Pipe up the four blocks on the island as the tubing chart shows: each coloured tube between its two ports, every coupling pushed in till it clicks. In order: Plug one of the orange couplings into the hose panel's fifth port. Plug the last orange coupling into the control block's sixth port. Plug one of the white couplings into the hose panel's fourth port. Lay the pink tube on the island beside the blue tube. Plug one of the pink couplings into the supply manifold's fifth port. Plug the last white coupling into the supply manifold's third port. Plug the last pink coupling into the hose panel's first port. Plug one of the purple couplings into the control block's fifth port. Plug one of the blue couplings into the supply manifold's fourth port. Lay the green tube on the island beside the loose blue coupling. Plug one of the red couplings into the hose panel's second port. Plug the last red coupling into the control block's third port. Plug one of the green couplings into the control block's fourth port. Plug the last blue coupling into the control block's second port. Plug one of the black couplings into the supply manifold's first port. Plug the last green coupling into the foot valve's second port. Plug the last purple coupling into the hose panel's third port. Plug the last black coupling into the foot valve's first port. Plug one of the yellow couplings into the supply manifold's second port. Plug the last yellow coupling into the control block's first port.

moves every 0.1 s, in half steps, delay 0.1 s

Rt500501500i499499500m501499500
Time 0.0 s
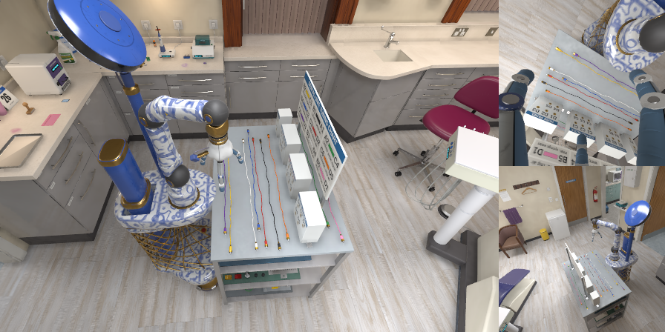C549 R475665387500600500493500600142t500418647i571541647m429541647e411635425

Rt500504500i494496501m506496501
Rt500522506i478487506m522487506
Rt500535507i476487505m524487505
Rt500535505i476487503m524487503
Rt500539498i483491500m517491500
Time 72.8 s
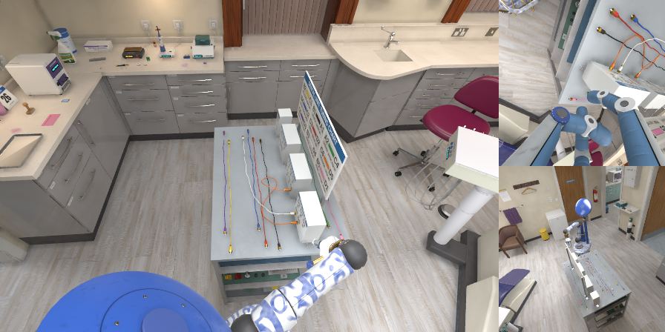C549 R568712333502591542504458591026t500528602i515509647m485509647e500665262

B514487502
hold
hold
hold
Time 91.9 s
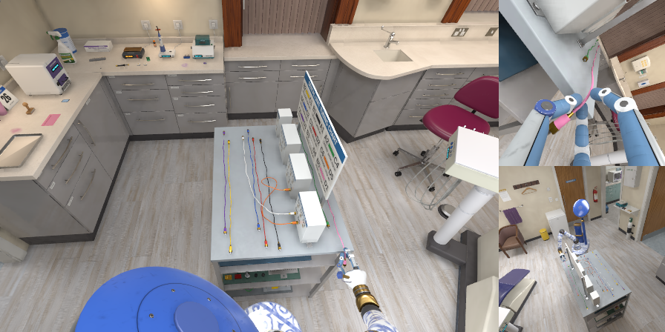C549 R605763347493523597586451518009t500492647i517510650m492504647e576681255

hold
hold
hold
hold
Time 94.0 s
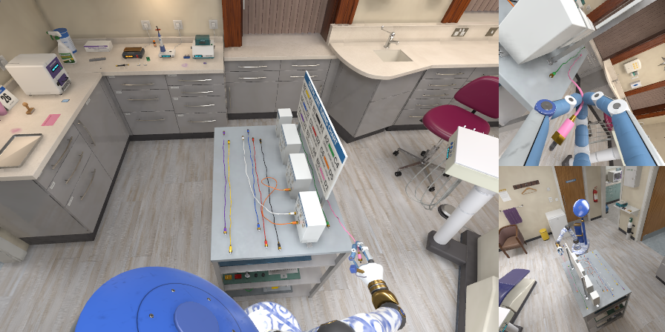C549 R606726342493522597586451517003t500491647i509505648m492504647e548667258

R500410487504498500500
R496408488506498499500i498499499
R496404487507500501500
R490402485507500501500
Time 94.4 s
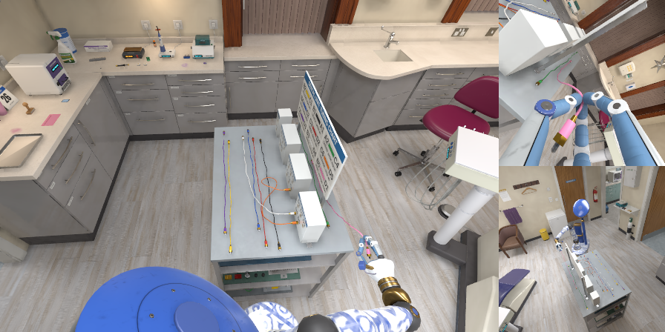C549 R605707339493519598586451516003t500491647i509505648m492504647e537664261

R486400485509498500500
R484400486512498501500
R481398485512498501500
R477396485512496501500
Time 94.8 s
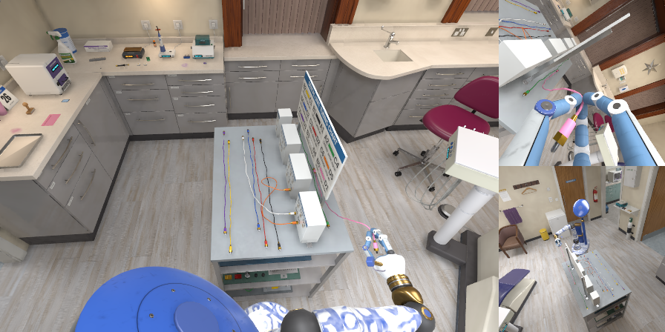C549 R601683335493513599586451513003t500491647i509505648m492504647e526663264

R477398485513496500500
R476396483514496502500e478500513
R474396484513496500500
R475398486513498500500
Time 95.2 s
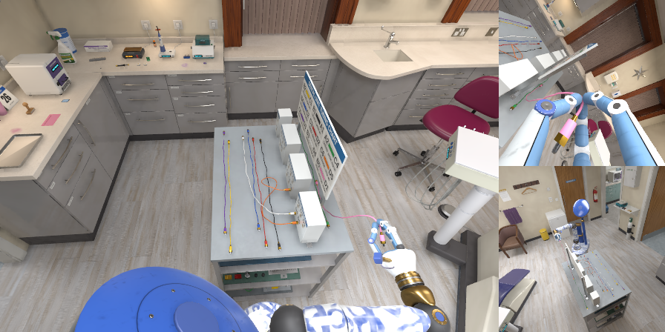C549 R597663332490506599586450511003t500491647i509505648m492504647e522663266

R473398482514498502500
R471400481514496502500
R468400480514496502500
R464404477514496502500
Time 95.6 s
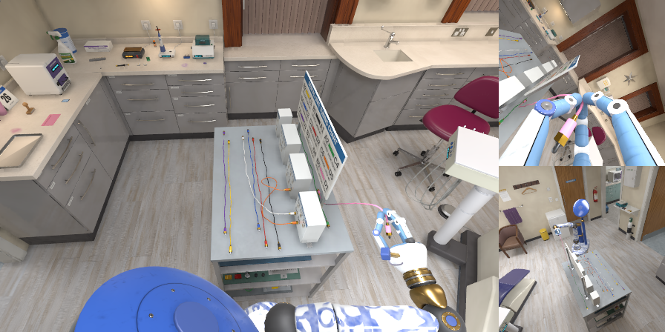C549 R590642329489498599586450509003t500491647i509505648m492504647e519664267

R461406475514494502500
R459412476514494502500
R455414473516494501500
R453416472516494501500e496502504
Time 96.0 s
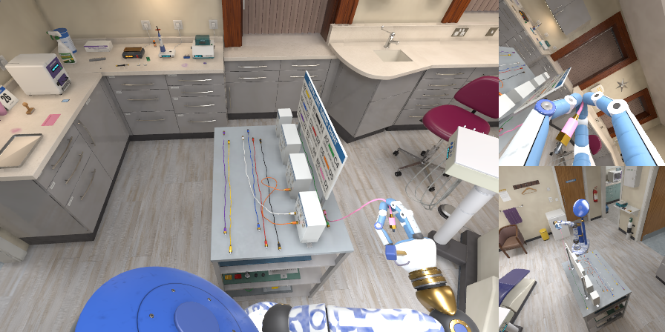C549 R581622323486490598587451508003t500491647i509505648m492504647e518664266

R452420470514492502500e497500504
R449422469514492502500e497500499
R448422467514492502500e498500496
R447422470514492502500
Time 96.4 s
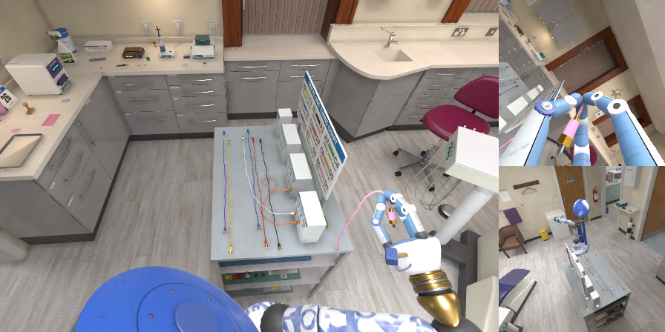C549 R569603316481480596587451508003t500491647i509505648m492504647e517664266

R450424471515492504500
R452424470515492504500
R458436474514494502500
R470452479512494501500
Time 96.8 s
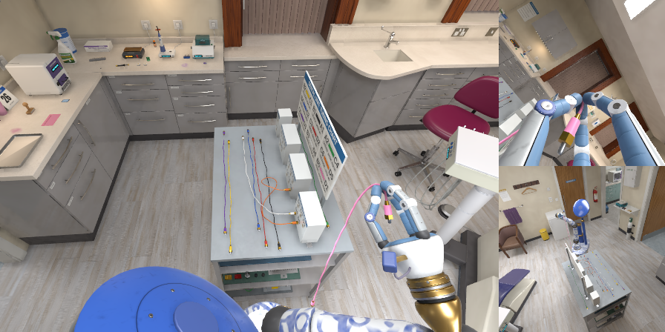C549 R559589311477473594588452508003t500491647i509505648m492504647e517664265

R483472488
R497490495
hold
hold
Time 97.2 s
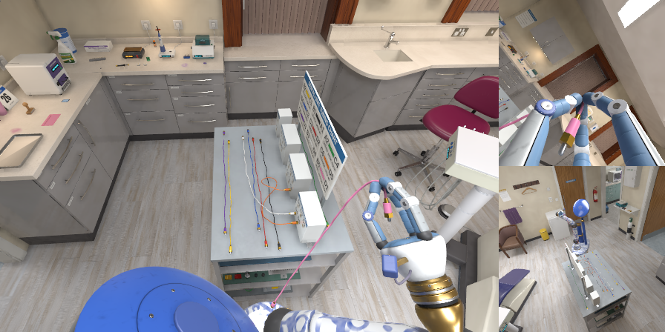C549 R556584309475470592588453508003t500491647i509505648m492504647e518663264

hold
hold
hold
hold
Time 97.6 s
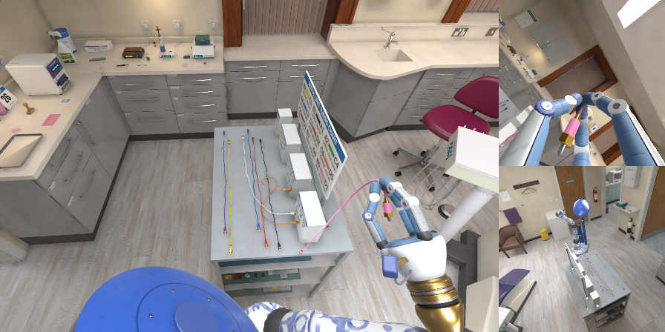C549 R556584309475469592588452508003t500491647i509505648m492504647e518663264

hold
hold
hold
hold
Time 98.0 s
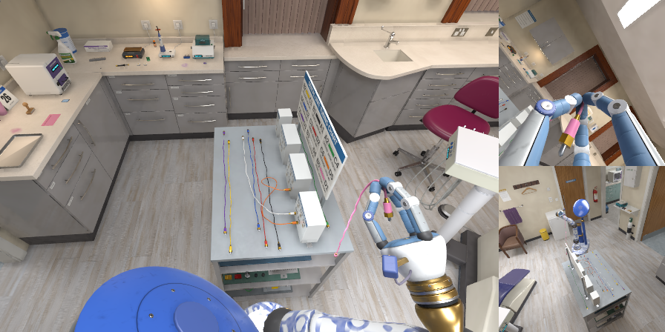C549 R556584309475469592588452508003t500491647i509505648m492504647e518663264

hold
hold
hold
hold
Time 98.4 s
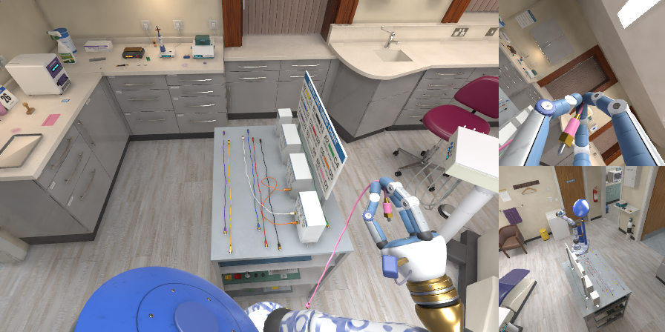C549 R556584309475469592588452508003t500491647i509505648m492504647e518663264

hold
hold
hold
hold
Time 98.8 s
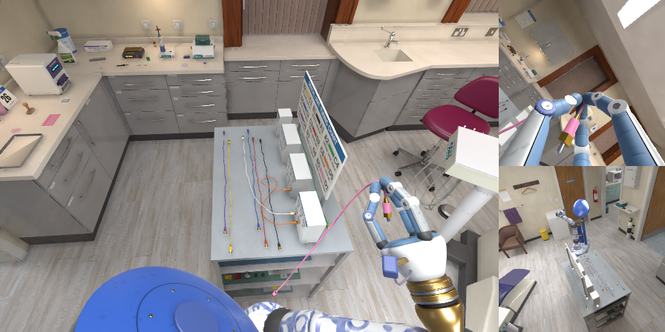C549 R556584309475469592588452508003t500491647i509505648m492504647e518663264

hold
hold
hold
hold
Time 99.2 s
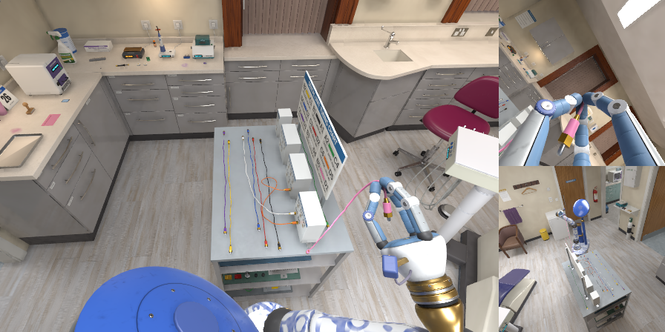C549 R556584309475469592588452508003t500491647i509505648m492504647e518663264

hold
hold
hold
hold
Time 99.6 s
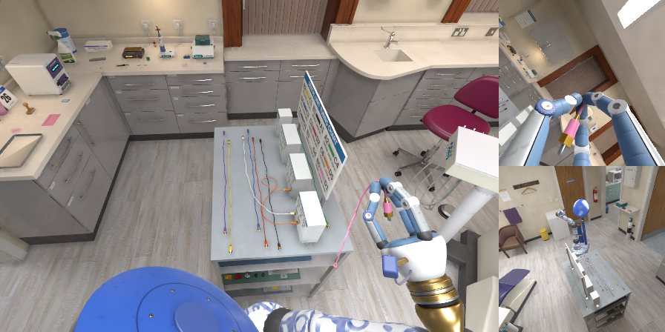C549 R556584309475469592588452508003t500491647i509505648m492504647e518663264

hold
hold
B499501500
hold
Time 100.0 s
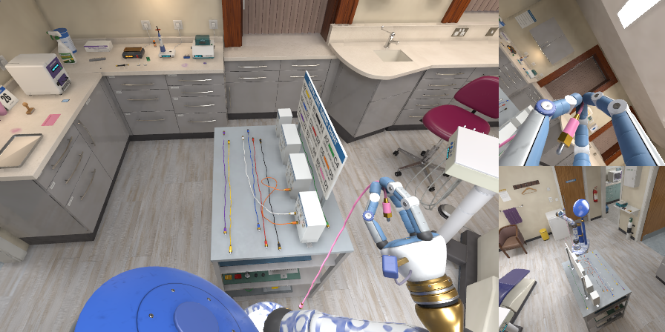C549 R556584309475469592588453508003t500491647i509505648m492504647e518663264

B498501500
B498501499
B498502499
B498502500
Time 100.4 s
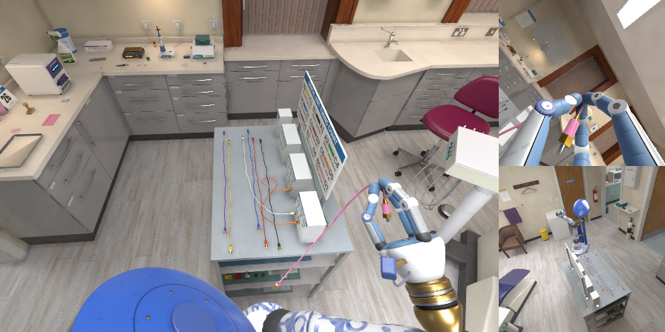C549 R555584308476469592588452507003t500491647i509505648m492504647e518663264

B498502500
B497503500
B497503499
B497503499
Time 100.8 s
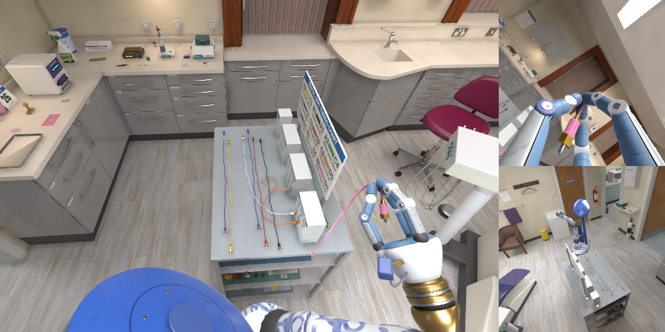C549 R554584308476469592588453508003t500491647i509505648m492504647e516663263

B497503500
B496503500
B496503499
B496503499
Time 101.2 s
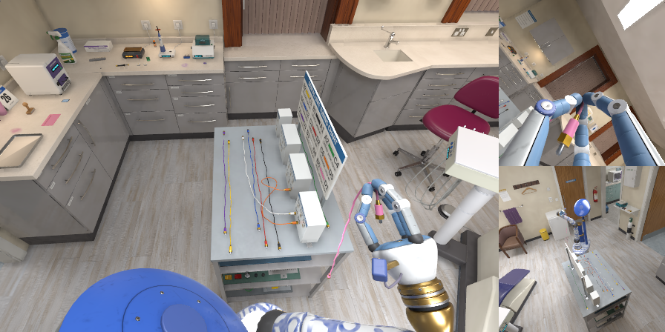C549 R552584307476469592588452507003t500491647i509505648m492504647e514663263

B496504500
B496504500
B496504499
B496503499
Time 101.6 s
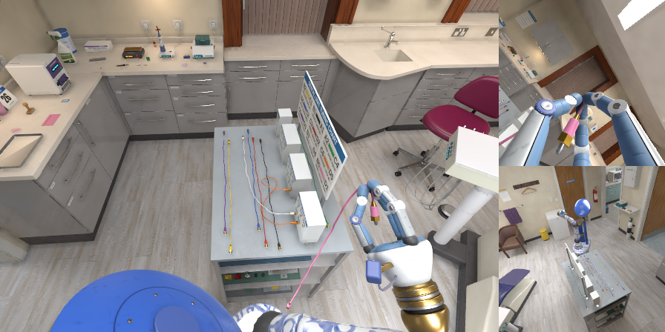C549 R549584307476469592588452507003t500491647i509505648m492504647e512663262

B496504499
B496504499
B496504500
B496503500
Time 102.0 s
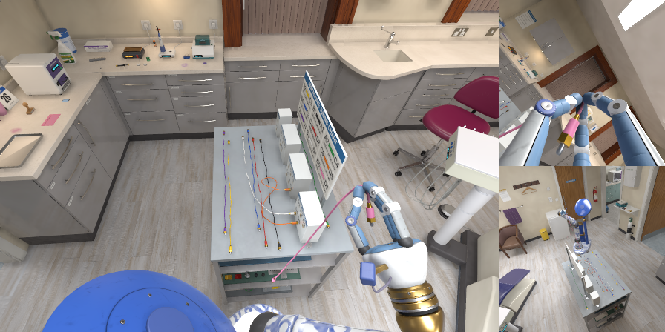C549 R547584306476469592588452507003t500491647i509505648m492504647e509663262

B496503499
B496504499
B496504500
B497503500
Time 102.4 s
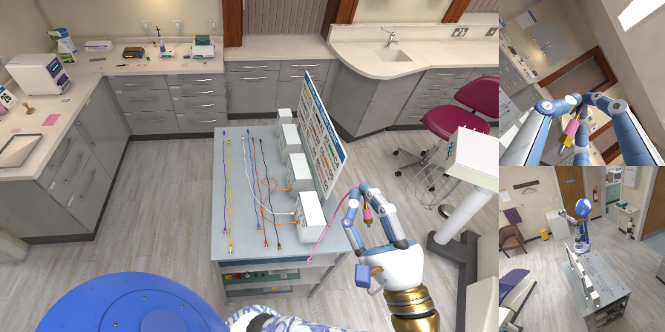C549 R545584306476469592588452507003t500491647i509505648m492504647e508663261

B497503499
B497503499
B496503500
B497502500
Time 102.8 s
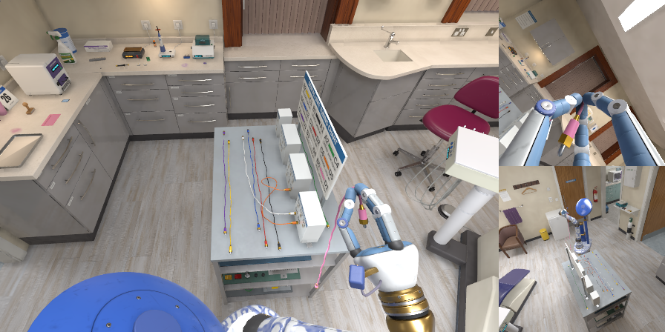C549 R543584305476469592588452507003t500491647i509505648m492504647e506663261

B497502499
B498502499
B498502500
B498502500
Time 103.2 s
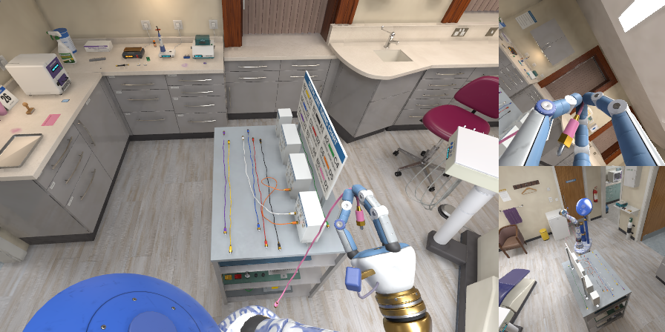C549 R542584304476469592588452507003t500491647i509505648m492504647e505663260

hold
B499501500
B499501500
hold
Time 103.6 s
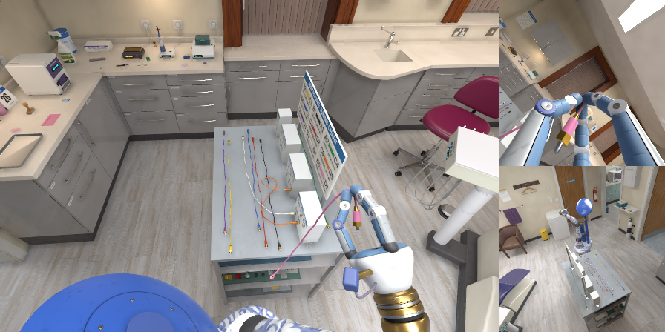C549 R542584304477469592588453507003t500491647i509505648m492504647e504663260

hold
hold
B499501500
hold
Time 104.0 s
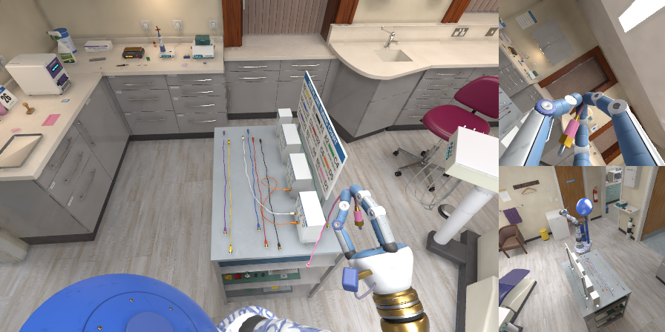C549 R541584304477469592588452507003t500491647i509505648m492504647e503663260

hold
B499501500
hold
B498502499
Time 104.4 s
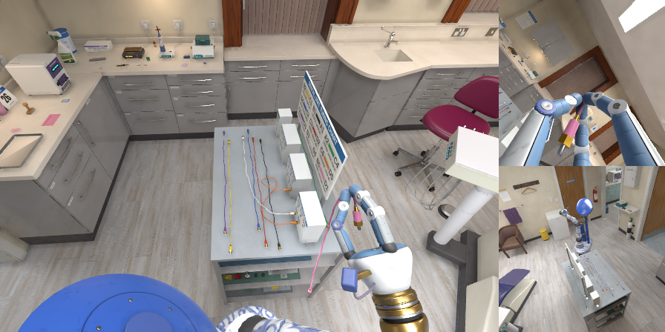C549 R541584304477469592588453507003t500491647i509505648m492504647e503663260

B498502499
B497502500
B497502500
B497503499
